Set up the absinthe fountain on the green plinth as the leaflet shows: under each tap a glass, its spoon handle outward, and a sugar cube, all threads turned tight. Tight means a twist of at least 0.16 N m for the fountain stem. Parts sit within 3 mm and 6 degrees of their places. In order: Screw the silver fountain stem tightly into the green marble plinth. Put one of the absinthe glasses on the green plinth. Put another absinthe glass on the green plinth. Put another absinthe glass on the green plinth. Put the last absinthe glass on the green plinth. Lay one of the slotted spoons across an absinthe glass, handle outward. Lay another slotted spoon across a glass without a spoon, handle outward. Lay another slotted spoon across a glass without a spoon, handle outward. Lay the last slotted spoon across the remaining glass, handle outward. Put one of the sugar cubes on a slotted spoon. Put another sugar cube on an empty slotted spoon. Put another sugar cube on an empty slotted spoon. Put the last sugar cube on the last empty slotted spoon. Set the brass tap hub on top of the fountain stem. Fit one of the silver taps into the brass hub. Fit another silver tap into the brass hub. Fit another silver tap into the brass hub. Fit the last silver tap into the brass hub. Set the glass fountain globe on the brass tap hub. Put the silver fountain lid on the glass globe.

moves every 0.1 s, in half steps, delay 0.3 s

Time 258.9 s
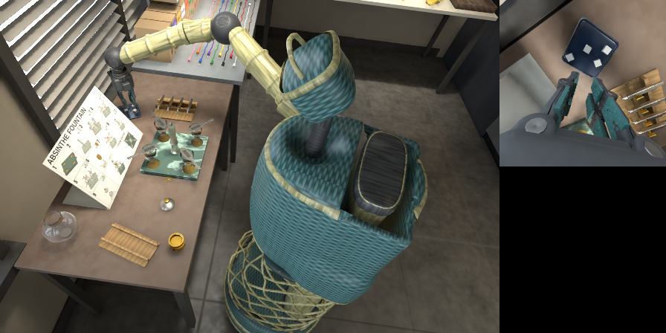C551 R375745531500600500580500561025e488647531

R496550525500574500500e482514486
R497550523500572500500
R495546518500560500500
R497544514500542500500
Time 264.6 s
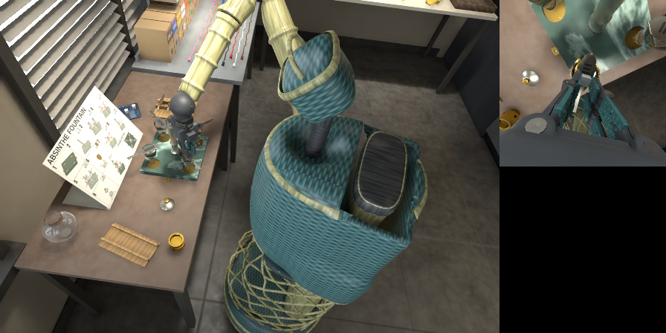C551 R457733450501600500578499563016e517601522

hold
hold
hold
R500502500
R497504501
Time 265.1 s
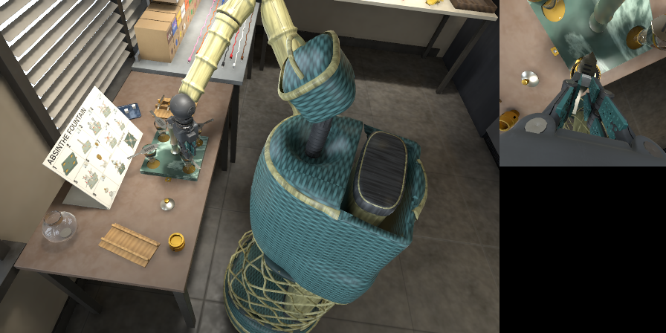C551 R457733450500600500578499563016e517601522

R497506501
R500508500
R500510500
R500512500
R500508500499502502500
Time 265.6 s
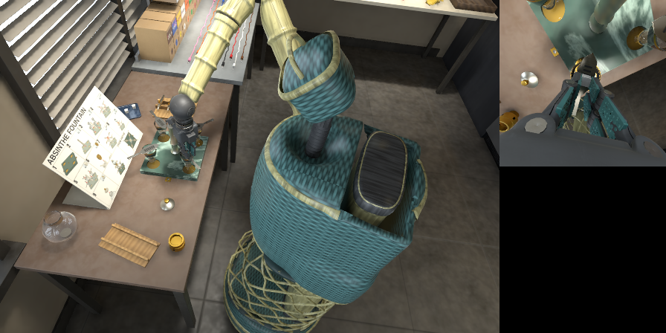C551 R456734450500600500578499563016e516602522

R501504498
R500500500500500500500
R500500500
hold
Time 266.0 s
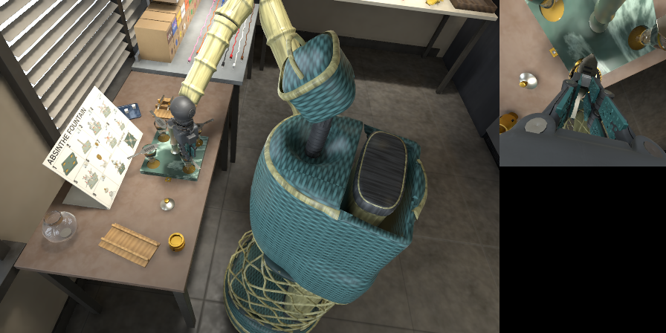C551 R456736450500600500578500562016e516602522

hold
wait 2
R501500498500500500509
hold
hold
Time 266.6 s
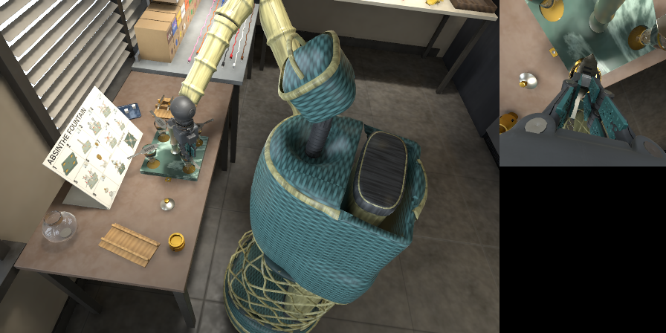C551 R456736451500600500578500562016e516602522

hold
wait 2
R500472500
R498444499
R500416500
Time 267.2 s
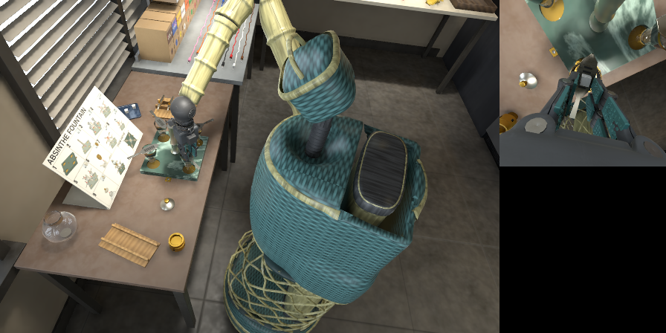C551 R456736450500600500578500562025e516602522

R500400500
R493390505500494500500
R484396514500486500500
R464420536501468498500
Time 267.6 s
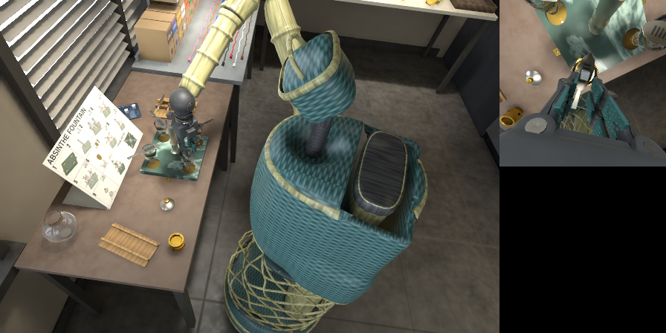C551 R456722451500600500578500562025e527597524

R443452559501452498500
R428490571501442498500
R425518577500436500500
R424532576502434501500
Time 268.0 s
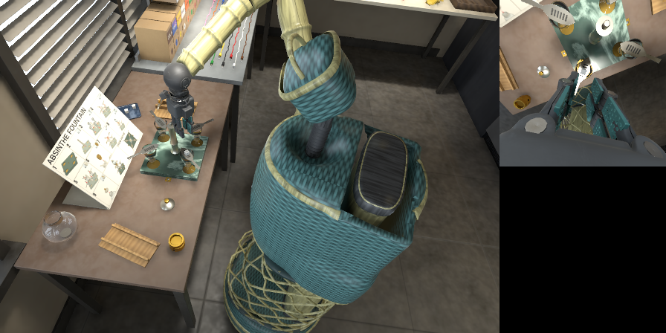C551 R451703456500600500566500575025e535599530

R425536577502436501500
R424536574502436501500
R424536574502436501500
R425536577502434501500
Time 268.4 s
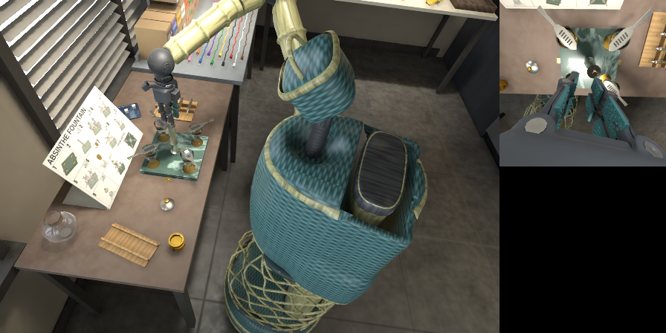C551 R435706472500600500525500597025e529612538

R425538577502434501500
R425538577502436501500
R424538576501436503500
R426536575501436503500
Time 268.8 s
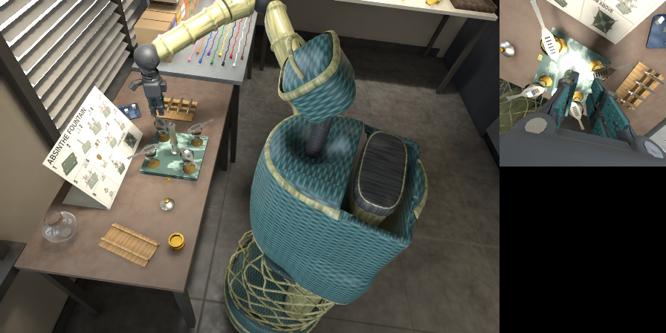C551 R419713489501600500477500597025e521624542

R426536575502434501500
R424536574502434501500
R424538576502436501500
R425538577501436503500
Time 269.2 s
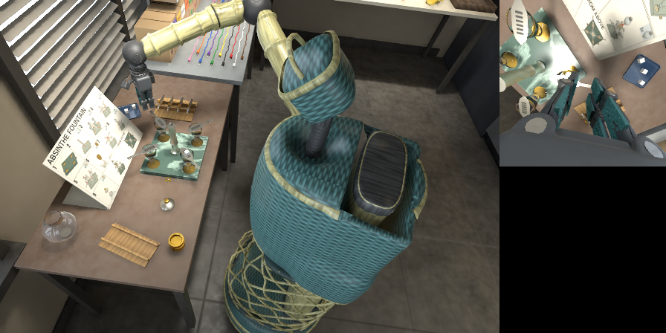C551 R404720505500600499435501576025e513636544

R426538575503436504500
R424536574504436502500
R424536574504434502500
R424538574502434501500
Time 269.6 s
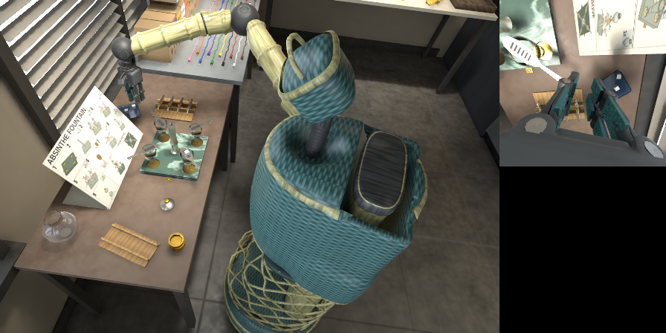C551 R388728522501600499407501537025e502647542

R426540575502436501500
R433552567504442502500
R440566557503448504500
R458574539503464504500
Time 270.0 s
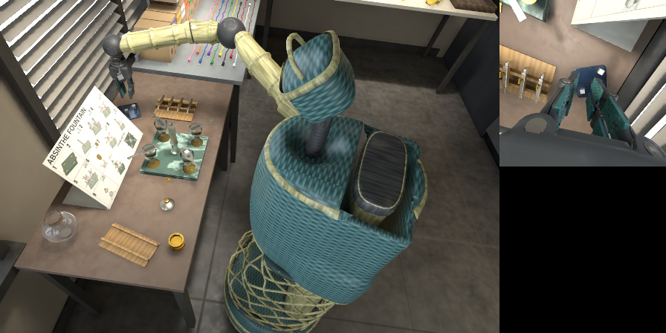C551 R372735539501600499401501490025e488660535

R478574522504480502500
R491558509
R496538503
R498518499
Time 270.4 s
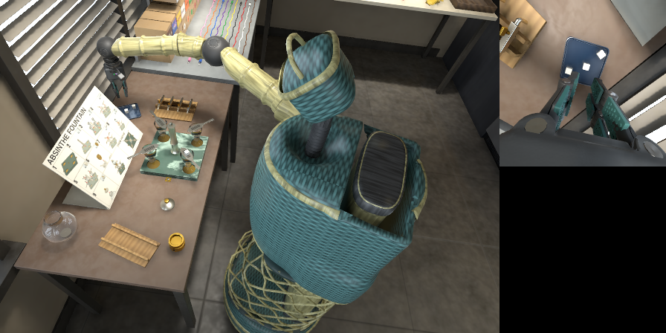C551 R361749549500600499409500459025e477674527

R499508497
hold
hold
hold
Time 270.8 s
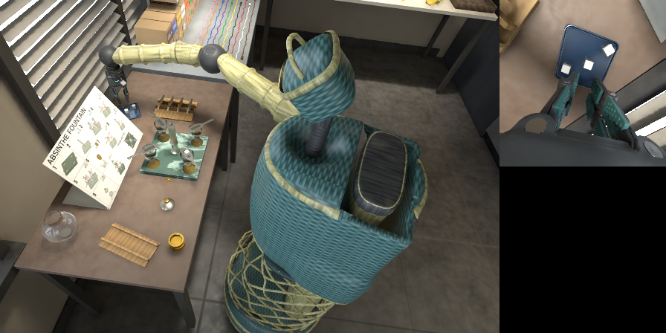C551 R360756550500600500410500457025e476677526

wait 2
R505510489500496500500
R509524478500492500500
R509536478500492500500
R509540482
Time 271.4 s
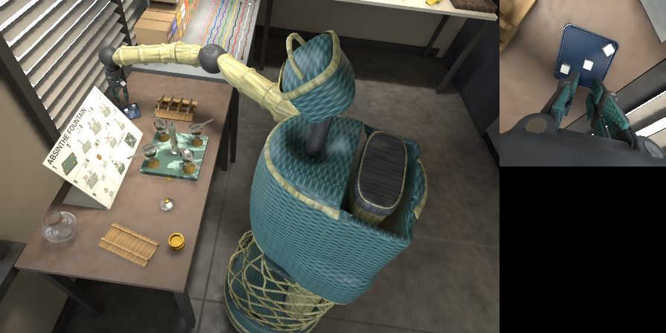C551 R361757549500600500410500456025e477677527

R505532489500498500500
R502520496
R501510498
hold
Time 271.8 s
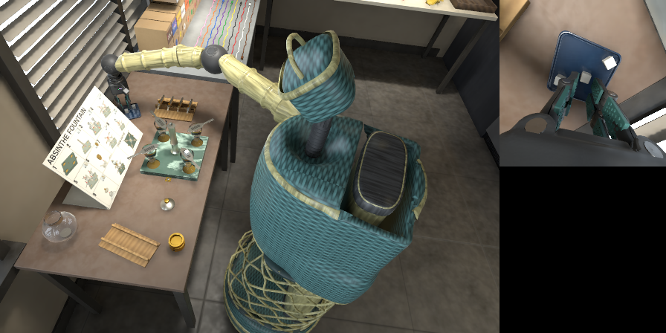C551 R362765546500600500412500452025e478679528

R500498500
hold
hold
hold
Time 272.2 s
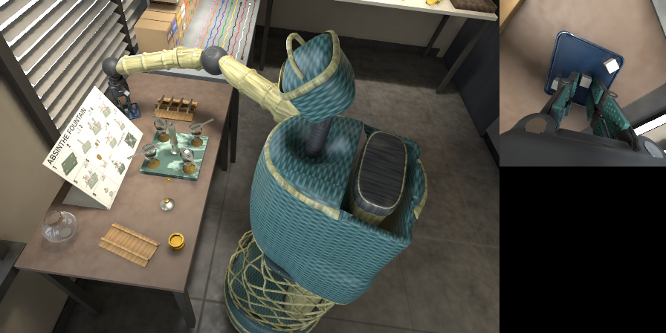C551 R362766546500600500412500452025e478680528

hold
R500500500500500500490
hold
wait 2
R501498498500500500497
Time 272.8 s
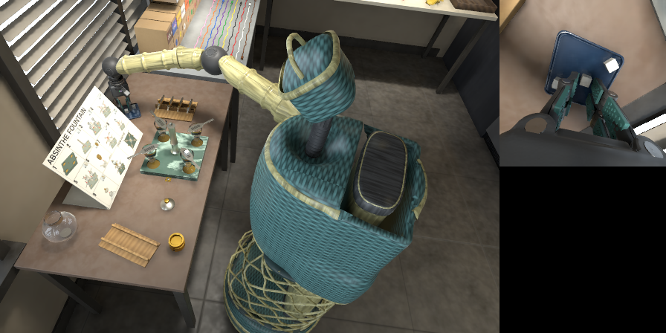C551 R362766546500600500412500452020e478680528

hold
hold
hold
R500474500
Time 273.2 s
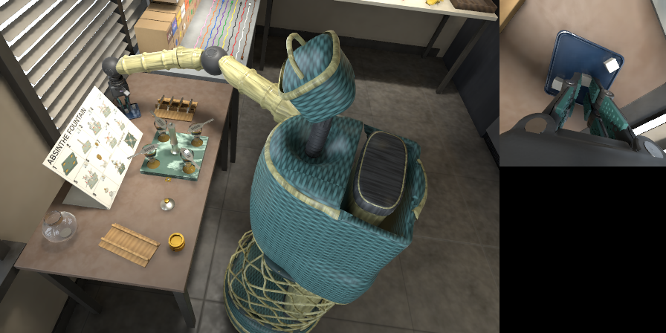C551 R362766546500600500412500452016e478680528

R503444499
R513416493
R524404483500498500500
R544408475
R564422467498496499500
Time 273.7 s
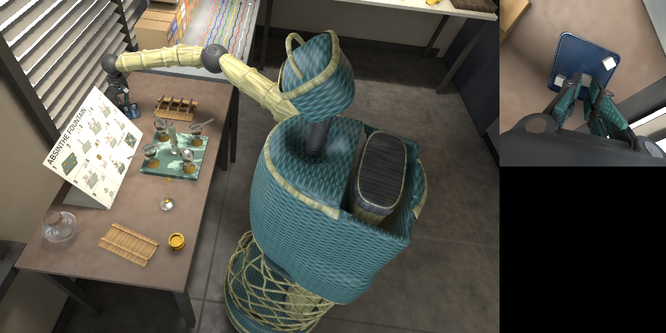C551 R363759546500600500412500452016e481674530

R581442460498494499500
R588460455
R592470450499496497500
R595472450499494497500
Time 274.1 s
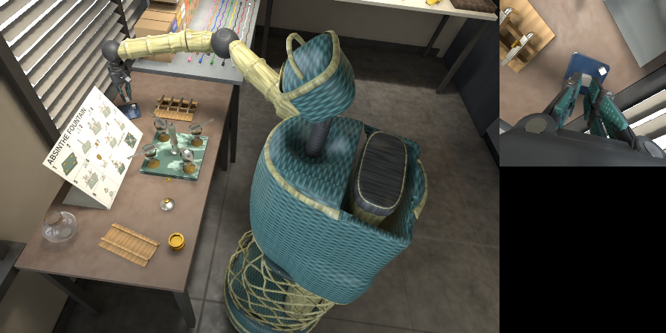C551 R374740540499600500413499450016e495660540

R596474448498494499500
R598476449498494499500
R597476450499494497500
R595474450
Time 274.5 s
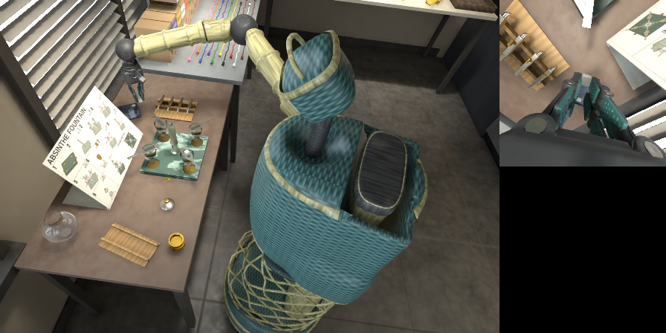C551 R393733529499600501415500447016e513653550

R595474450497496496500
R598474449498494499500
R595474450498494499500
R596474448499494497500
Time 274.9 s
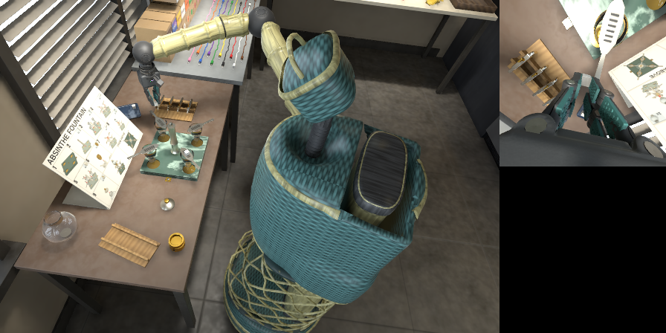C551 R414728518499600501417500444016e529648556

R596476448499494497500
R595478450
R592494450499496497500
R586518454499494497500
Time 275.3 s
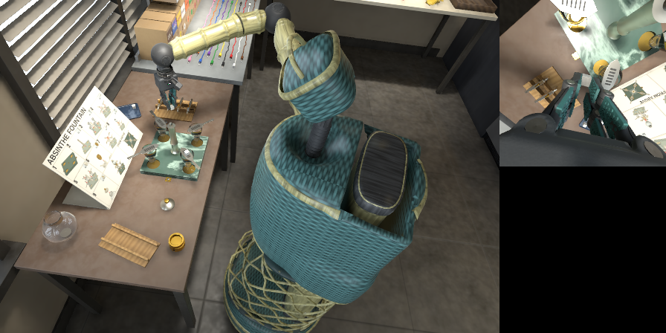C551 R434722507499600501420499440016e544646559

R561544468e529530514
R533560483e508532511
R513556493
R504538496
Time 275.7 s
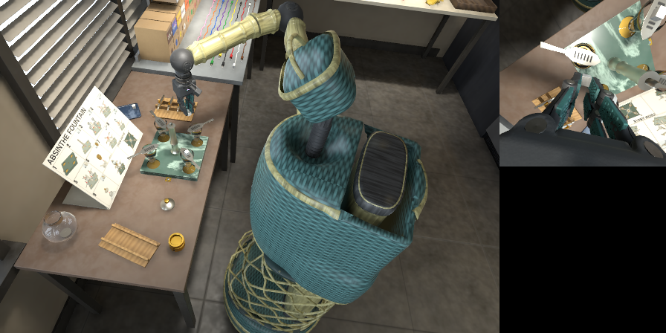C551 R453723497499600501422500438016e554648562

R500516496
hold
hold
hold
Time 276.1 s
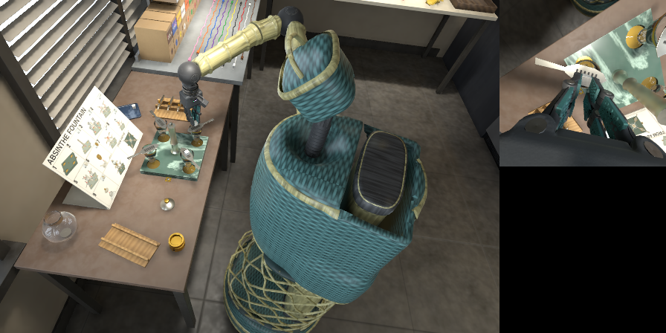C551 R456733496500600501422500438015e553652563

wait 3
R500502500
R500504500
R500506500
R500508500
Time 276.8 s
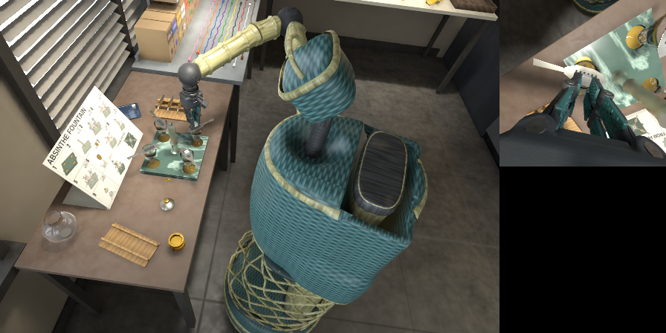C551 R456734496500600500422500438015e553652563

R500510500
R500510500
R498508499
hold
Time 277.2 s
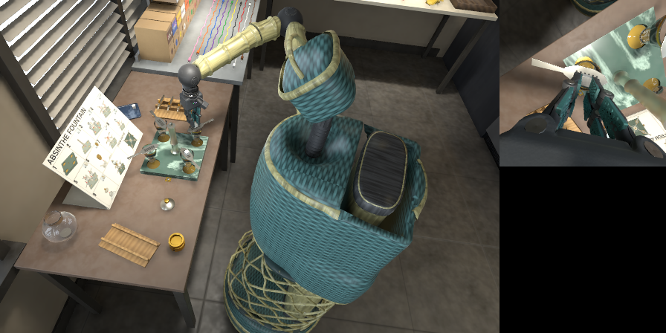C551 R456735496500600500422500438015e553652563

R501500498
hold
hold
hold
hold
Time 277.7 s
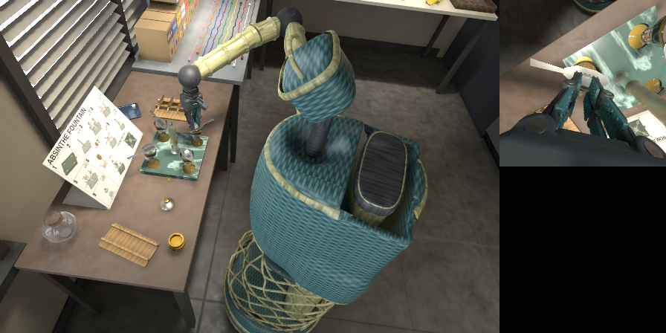C551 R456736496500600500422500438015e553652563

hold
R498500499500500500509
hold
hold
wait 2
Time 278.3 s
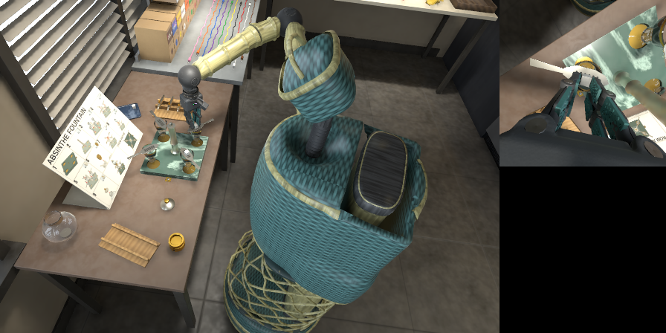C551 R456736496500600500422500438025e552652563

hold
R498474504500504500500
R491454513500510500500
R471464539500530500500
R450488564500552500500
R439506581498564499500
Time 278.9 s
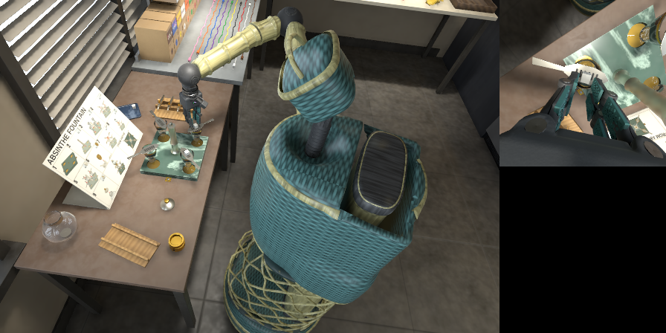C551 R455731497500600500420500440025e554651563

R438516583500568500500
R436518582502570501500
R432518580502570501500e469506495
R424520574502574501500e454510493
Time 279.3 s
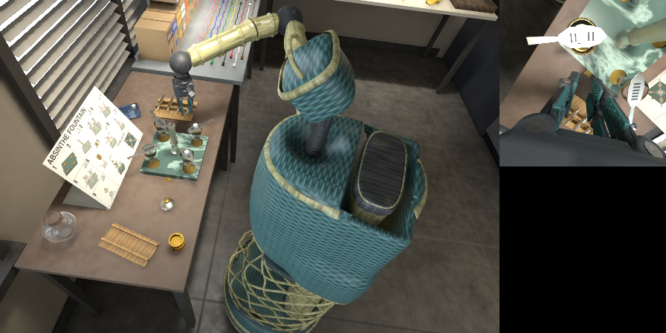C551 R443731514500600499402500481025e551650562

R418522564502576501500e442502486
R409522551502578501500
R401522535501580503500
R396522519501580503500
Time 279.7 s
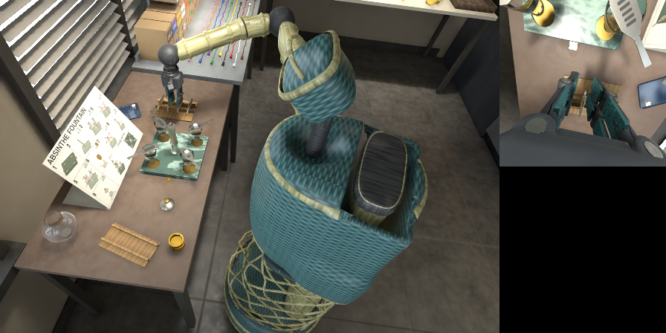C551 R428736530501600500406501535025e541651560

R394522507502578501500
R395520491502574501500
R394518480502572501500
R395520476501570503500
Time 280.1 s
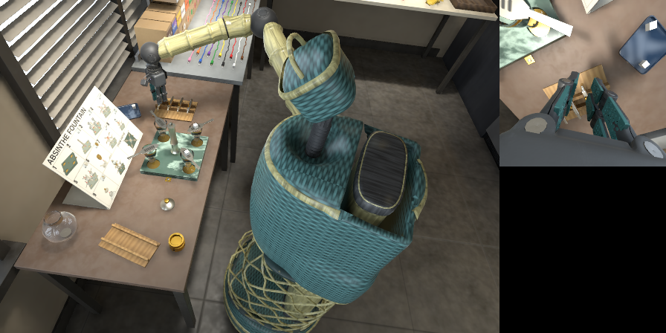C551 R406741536501600499442501581025e520651553

R396520474501568503500
R409518476501560503500
R423514479502548501500
R446508484502536501500
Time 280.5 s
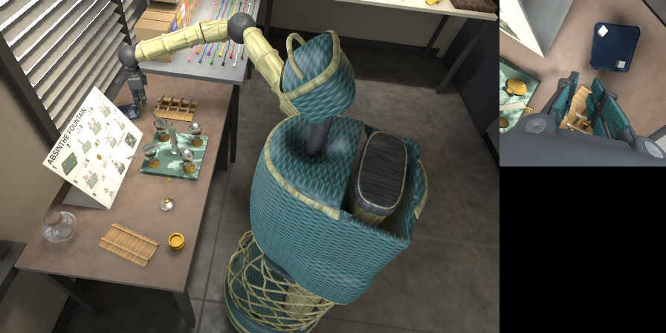C551 R383745532501600499491501600025e498654541

R465506489501524503500
R483504494
hold
hold
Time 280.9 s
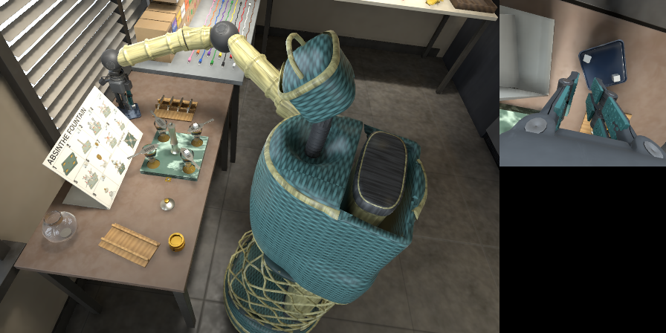C551 R371747529501600499520500598025e487657533

R501498498
hold
hold
hold
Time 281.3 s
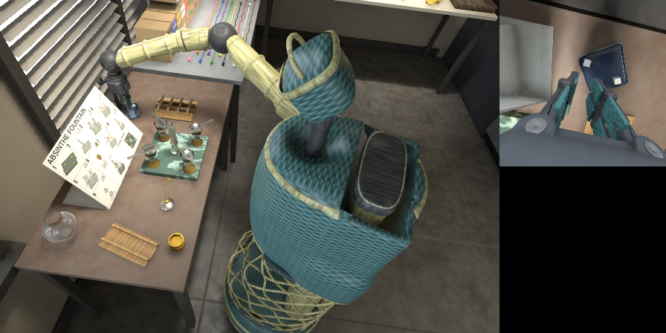C551 R370747529500600500520500598025e486657532

R494516499
R488534501500496500500
R483552503501492498500
R479562505501492498500
R483558503500494500500
